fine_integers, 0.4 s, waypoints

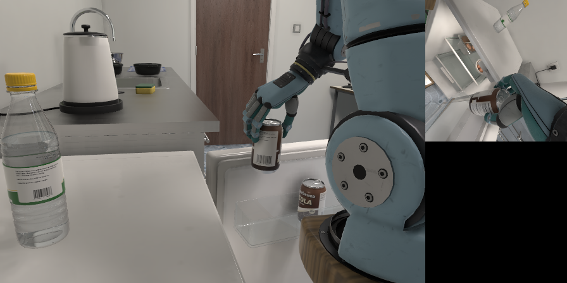R 248 -439 915, 7 -26 -96, 97 24 0, 58, tips 16 12 124, 21 84 125, 4 85 125, -13 78 122, -27 80 109. Camera 498 219 1100, -18 -94 -28, -98 18 1
24821,-43881,91525,17919,22929,-2446,5796,1560,1167,12442,2094,8431,12523,366,8494,12519,-1315,7820,12179,-2712,8005,10924

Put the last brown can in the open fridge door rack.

21694,-45658,83857,17935,22945,-2498,4323,1647,5059,11367,2007,6107,12147,393,7193,12248,-1216,7321,12080,-2718,7986,10926
